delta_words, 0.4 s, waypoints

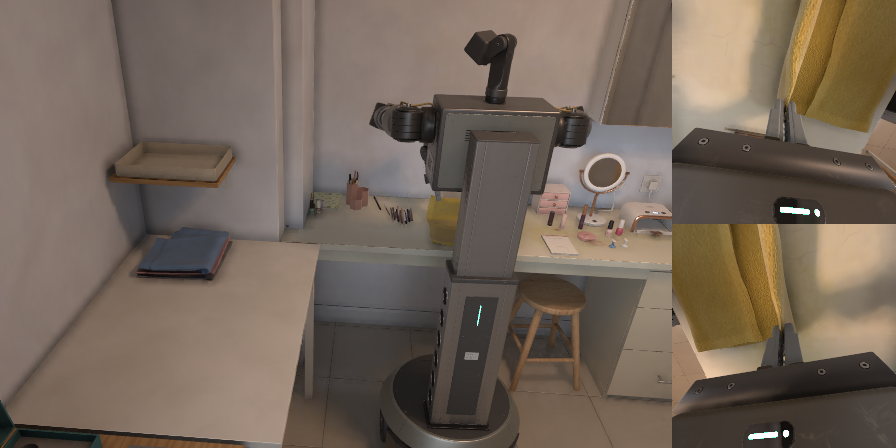R 670 951 2103, -24 97 -3, 4 4 100, 4. L 470 952 2120, 24 97 -5, -4 -4 -100, 4. Base. Camera 1062, 1 46 89, 100 -3 0

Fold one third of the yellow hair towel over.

R left 4 up 23 near 48 tipaway 2 close 2 L left 3 up 24 near 48 tipaway 2 close 4 B500500500
